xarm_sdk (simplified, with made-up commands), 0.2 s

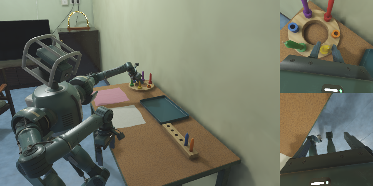R 388 -152 928, 0 0 -100, 0 -100 0, 110. L 230 803 888, 27 56 -79, 90 -44 0, 38. Base. Camera 770 -849 1613, -28 86 -43, 95 32 1
right.set_servo_cartesian([387.8, -152.2, 928.4, -179.9, 0.0, 0.0])
right.set_gripper_position(850)
left.set_servo_cartesian([230.0, 803.4, 887.8, -179.9, -38.3, 63.9])
left.set_gripper_position(293)
base.move(0.0, 0.0, 0.0)

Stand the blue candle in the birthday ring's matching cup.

left.set_servo_cartesian([229.9, 803.4, 892.3, -180.0, -38.3, 63.9])
